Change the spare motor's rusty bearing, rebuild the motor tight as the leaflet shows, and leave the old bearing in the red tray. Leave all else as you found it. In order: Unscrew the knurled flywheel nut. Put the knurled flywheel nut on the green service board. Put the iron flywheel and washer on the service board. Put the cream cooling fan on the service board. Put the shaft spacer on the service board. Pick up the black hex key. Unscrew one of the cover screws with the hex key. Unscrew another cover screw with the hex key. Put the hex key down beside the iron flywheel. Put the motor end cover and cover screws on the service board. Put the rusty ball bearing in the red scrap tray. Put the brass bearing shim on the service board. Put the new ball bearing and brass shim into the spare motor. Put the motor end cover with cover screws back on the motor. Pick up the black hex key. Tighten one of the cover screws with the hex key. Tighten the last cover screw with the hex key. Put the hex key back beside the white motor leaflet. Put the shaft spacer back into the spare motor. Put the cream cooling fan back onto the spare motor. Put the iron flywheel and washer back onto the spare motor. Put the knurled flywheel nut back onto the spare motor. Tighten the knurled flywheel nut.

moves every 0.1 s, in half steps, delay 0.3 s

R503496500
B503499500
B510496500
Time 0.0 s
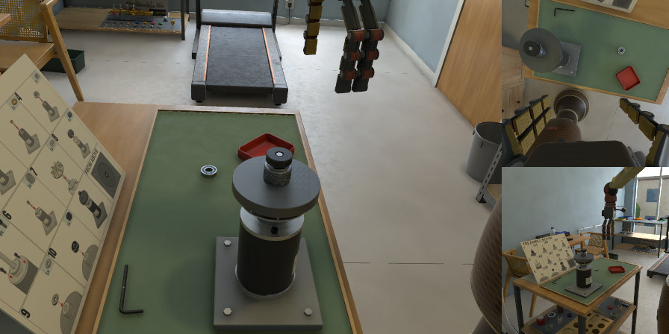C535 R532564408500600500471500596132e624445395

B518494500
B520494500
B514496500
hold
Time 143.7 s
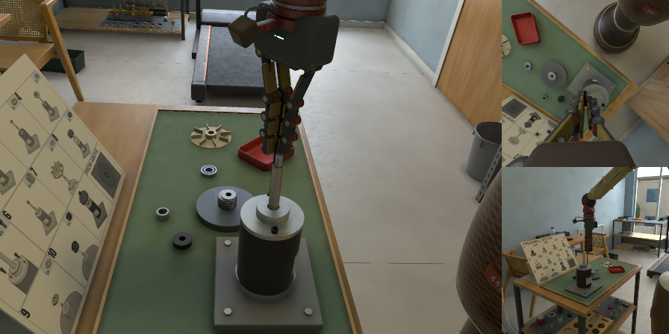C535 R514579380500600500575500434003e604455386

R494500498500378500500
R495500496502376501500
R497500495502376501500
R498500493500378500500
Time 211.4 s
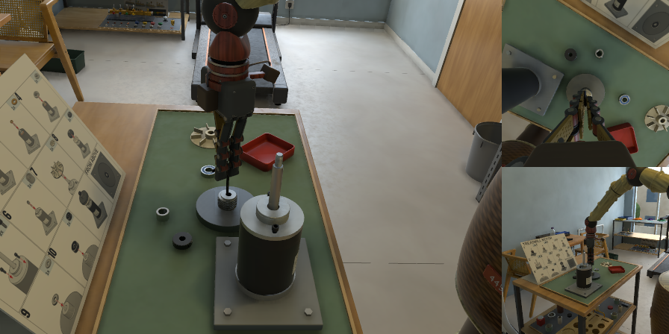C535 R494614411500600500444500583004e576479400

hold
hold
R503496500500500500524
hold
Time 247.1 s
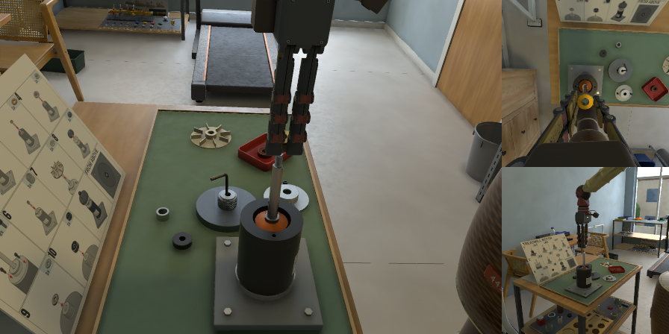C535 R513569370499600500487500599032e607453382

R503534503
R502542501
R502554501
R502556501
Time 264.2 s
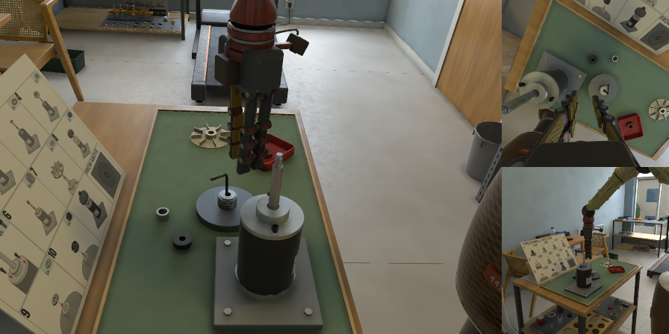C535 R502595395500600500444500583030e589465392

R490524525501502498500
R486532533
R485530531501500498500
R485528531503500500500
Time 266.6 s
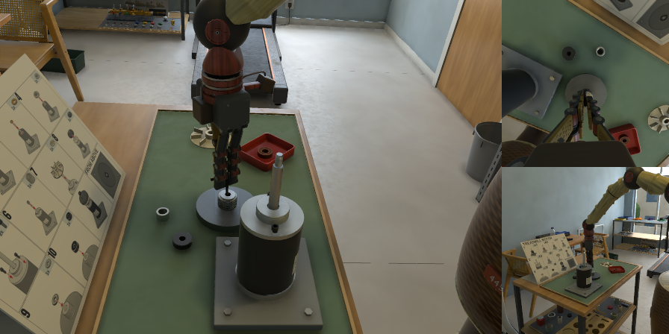C535 R494618410504600503446499584004e573482399

hold
hold
hold
hold
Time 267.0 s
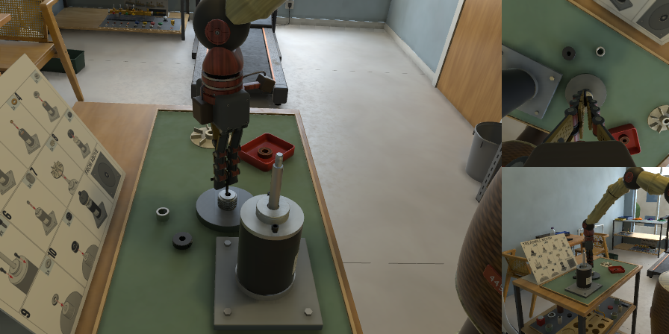C535 R494618410504600503446499584004e573482399

R503464497
R501432496
R500408497
R503406493
R507400482500502500500
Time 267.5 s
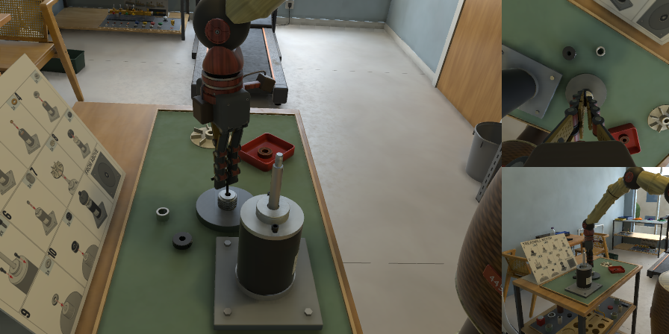C535 R494616410504600503446500584003e574481399

R518400468499502502500
R533400447499502502500
R546400427496504502500
R552410411496506502500
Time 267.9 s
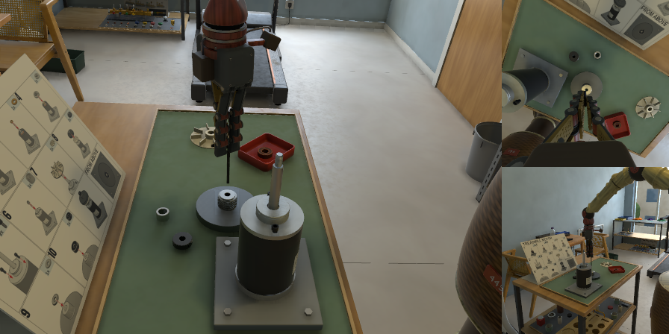C535 R494597409503600503446499584003e581471397

R551424405
R545454410497504500500
R532480423
R519512451497502500500
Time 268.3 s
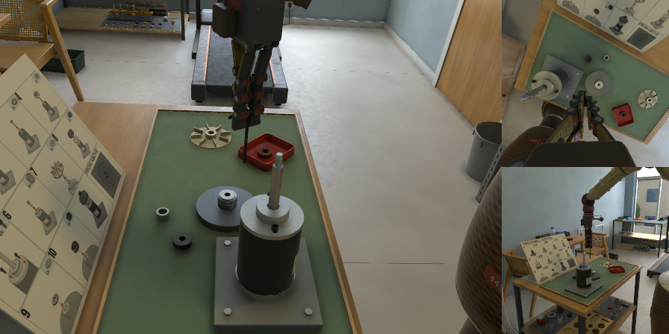C535 R502577395500600501448499586003e596458391

R510530478
R505524497
hold
hold
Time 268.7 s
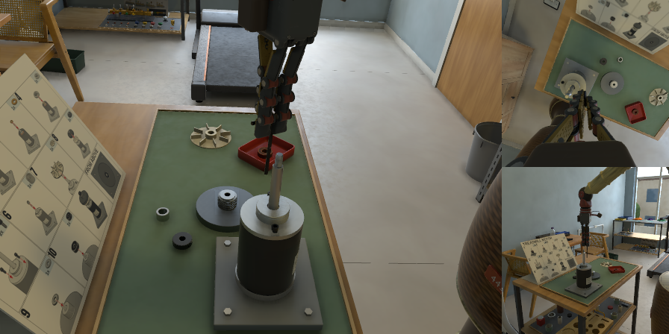C535 R509572379499600501450499587003e603454385

R503496500
hold
hold
hold
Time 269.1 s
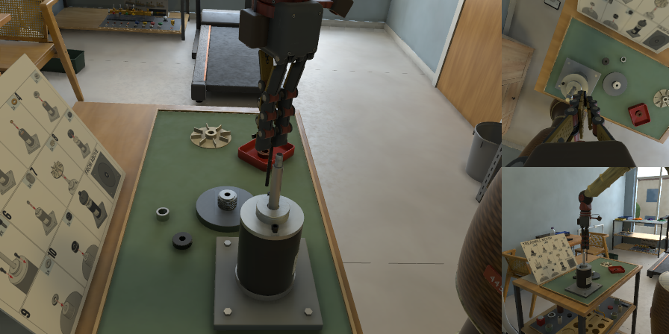C535 R510575378500600500450500587003e603455385

hold
hold
R508506499
R514514499
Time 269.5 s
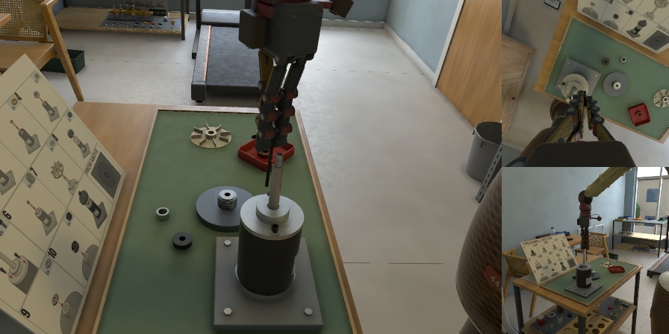C535 R510575378500600500450500587003e602455385

R511518499
R506512499
R503506500498500499500
hold
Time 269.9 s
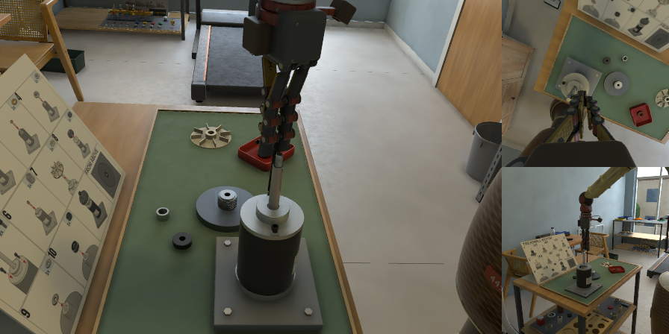C535 R511578378499600500450500587003e603455385

hold
R503500500
R503494500
R503492500500490500500
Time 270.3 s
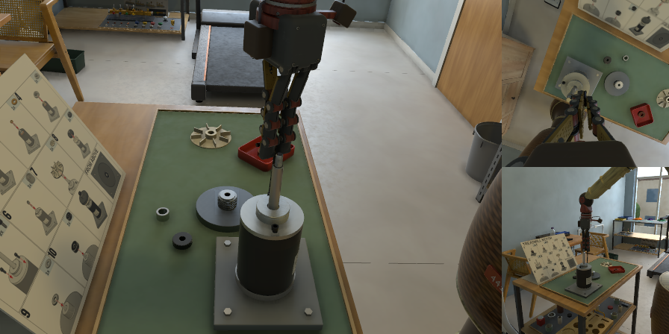C535 R511578378500600500450500587003e602456385

hold
R503496503500532500500
R502500507500582500500
R501500508500608500500
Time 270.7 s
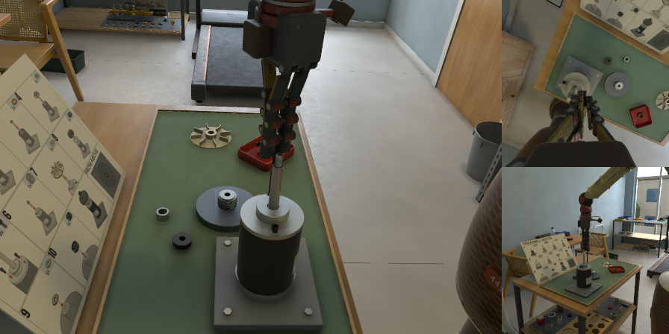C535 R511578378500600500447500585003e602455385

R501498508499612502500
R502498507499610502500
R505498507500610500500
R508498506498612499500
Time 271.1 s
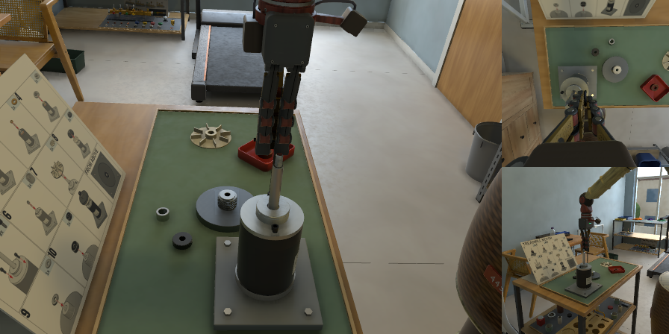C535 R511578379500600500503500600003e602456385

R506498505500612500500
R507498503500612500500
R509498505500612500500
R509498502500612500500
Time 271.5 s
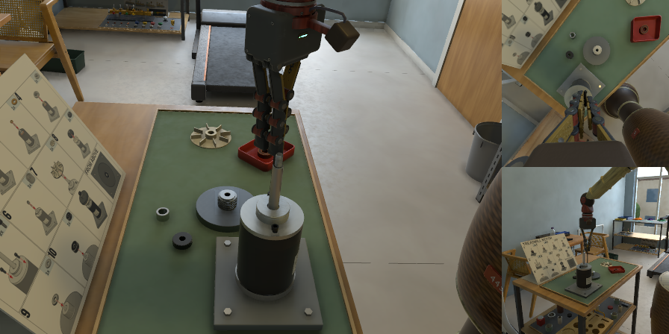C535 R512578380500600499575500566003e602455386

R509498502500610500500
R508498499500610500500
R510498498500612500500
R508498496500612500500
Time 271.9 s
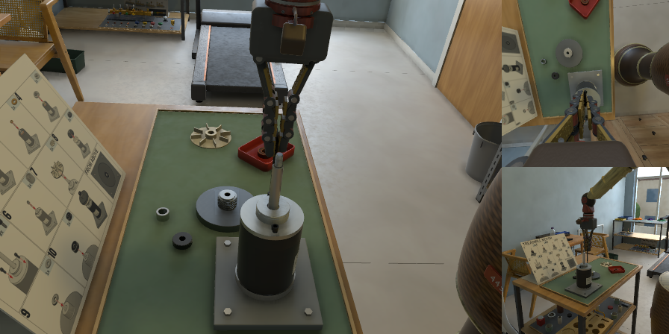C535 R513578380500600500599500490003e603455386

R505500497500602500500
R504502498
R502502501500506500500
R502504501500488500500
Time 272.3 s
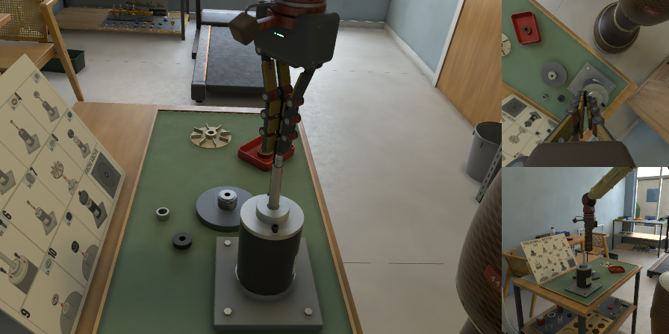C535 R514578380499600500568500427003e605454386

hold
hold
hold
R503500500500510500500
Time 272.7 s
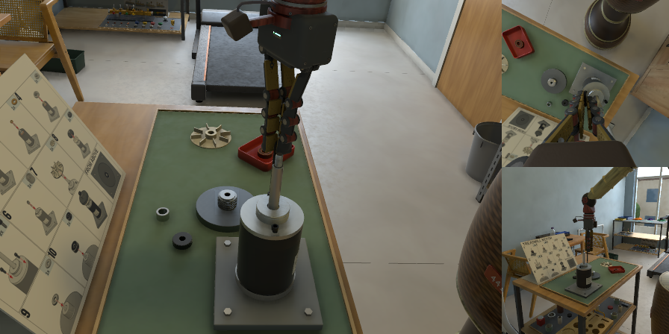C535 R514579380499600500552500415003e604454386

R503498500500518500500
R502494501500498500500
R500488503500466500500
R499486504500428500500
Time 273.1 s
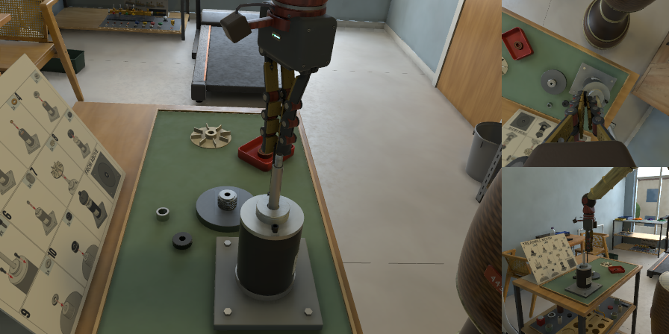C535 R514579380500600500548500412003e604455386

R498488506500396500500
R496494505500382500500
R496498502500380500500
R494498501500380500500
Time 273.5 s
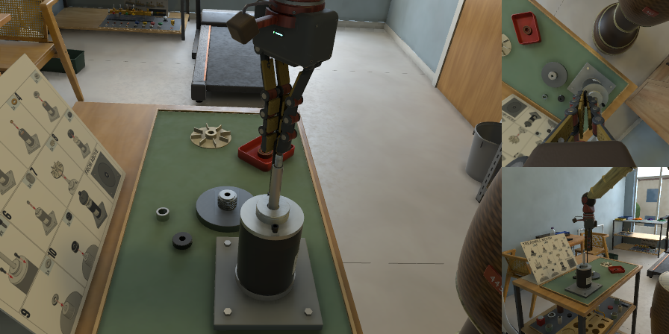C535 R514578380500600500568500427003e605454386

R496498499500378500500
R496496499500378500500
R497496497500378500500
R497496495500378500500
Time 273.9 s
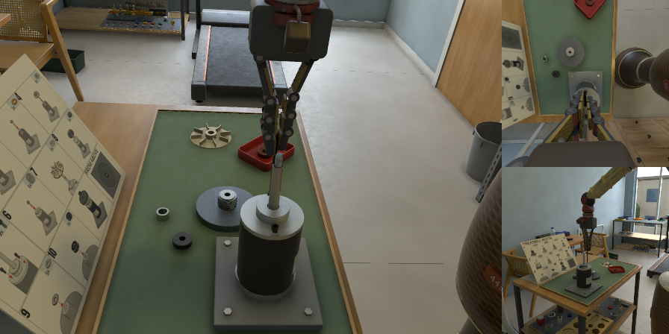C535 R512578380500600500599500517003e603455386

R498498493502380501500
R501498493500380503500
R503496493500378500500
R505496494500378500500
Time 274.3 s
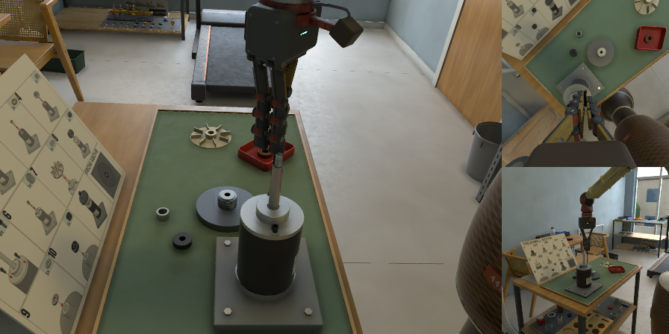C535 R511578379500600500548500588003e602455386

R504498495500390500500
R503504497500444500500
R502508501500502500500
R502506501500518500500
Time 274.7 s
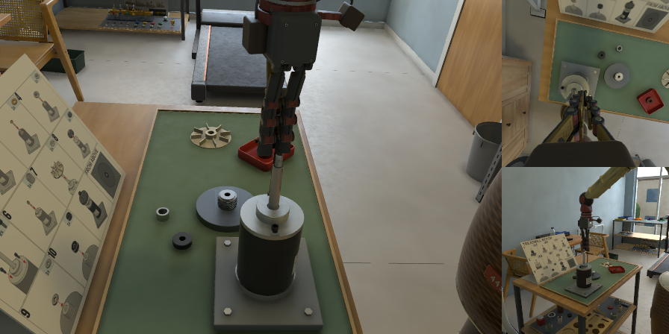C535 R511578378500600500463500593003e602455385

hold
hold
R502500504499550502500
R501500506499600502500
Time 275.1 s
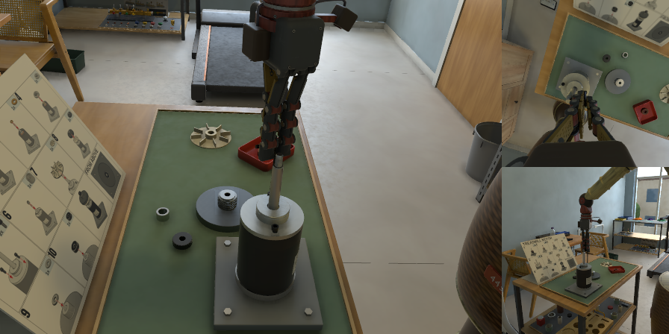C535 R511579378500600500456500590003e602456385

R502500507500622500500
R504500508500624500500
R507500508500624500500
R507500508499624502500
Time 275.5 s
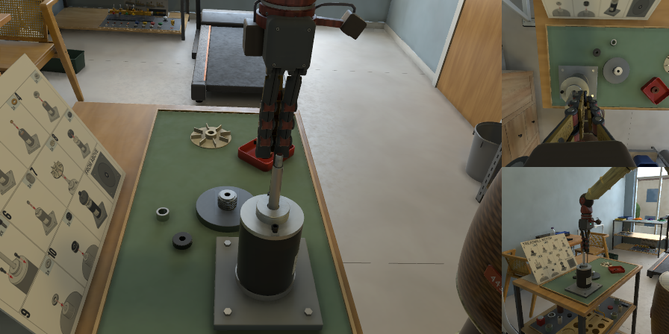C535 R511579379500600500500500600003e602456385

R508500506500624500500
R509500505500624500500
R510500503500622500500
R512500502500622500500
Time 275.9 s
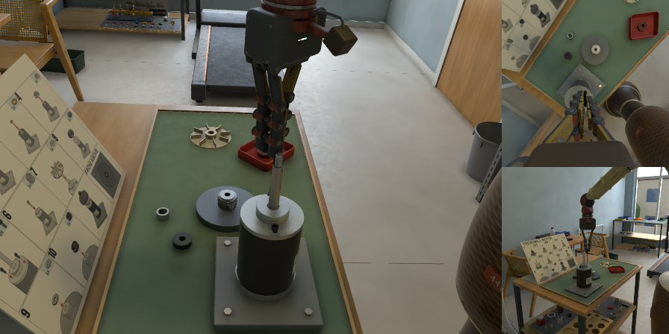C535 R512579380500600500579500562003e602456386

R510500500498624499500
R510500498498624499500
R508500496500624500500
R508498496500612500500
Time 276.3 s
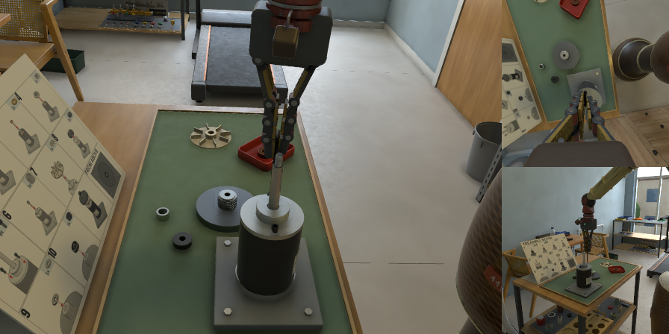C535 R513579380500600500597500477003e603455386

R505492497500556500500
R502486501500490500500
R499486504500432500500
R498492506500396500500
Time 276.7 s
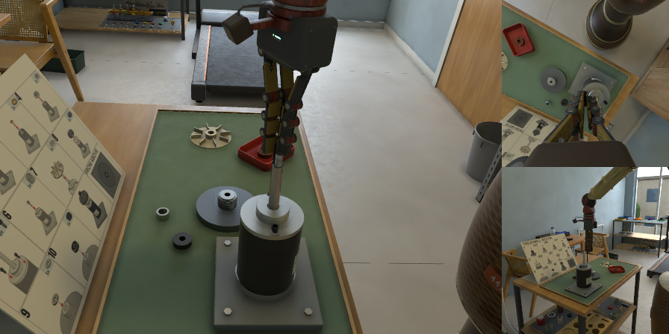C535 R514579380499600500555500416003e604455386

R496496505500382500500
R495496503500378500500
R494496501500378500500
R496498499500378500500
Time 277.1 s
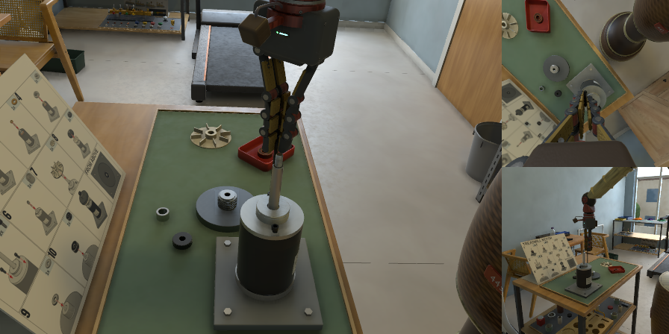C535 R514578380500600500588500452003e605454386

R497498497500378500500
R497498497502378501500
R498496496502380501500
R499496494500380500500
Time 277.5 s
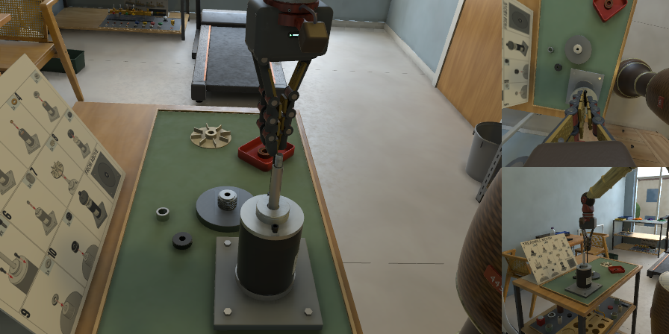C535 R512578380500600499592500538003e603455386

R501496493500378500500
R501498493500378500500
R502496494500378500500
R505498494500388500500
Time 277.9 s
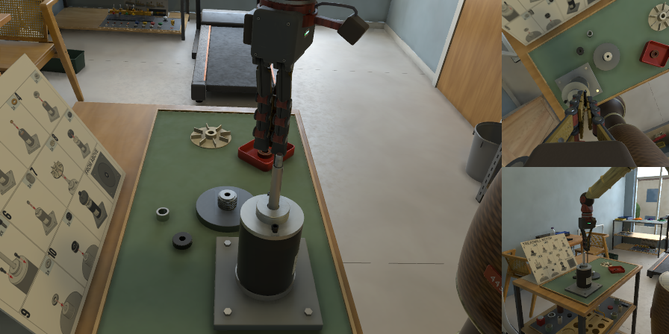C535 R511578379500600500539500592003e602455386

R503504497502444501500
R502510501502510501500
R502506504500568500500
R499502507499604502500
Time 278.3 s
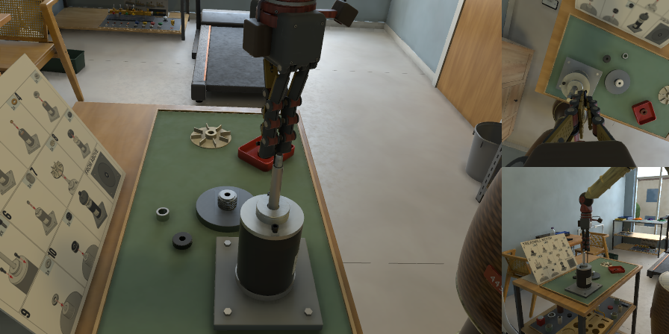C535 R511578378500600500449500586003e602455385

R501500508499620502500
R504500508500624500500
R505500507500624500500
R507500508500622500500
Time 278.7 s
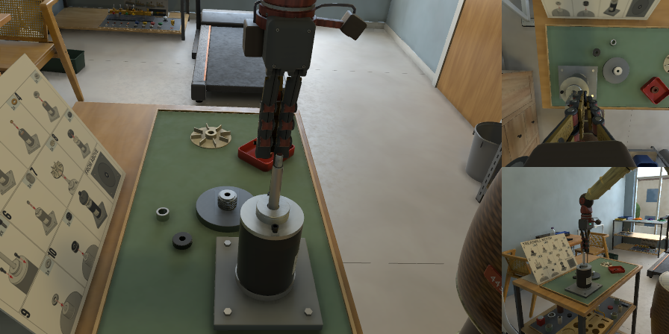C535 R511579378500600500490500599003e602456385

R508500506499622502500
R509500505499624502500
R510500503500624500500
R509500502500624500500
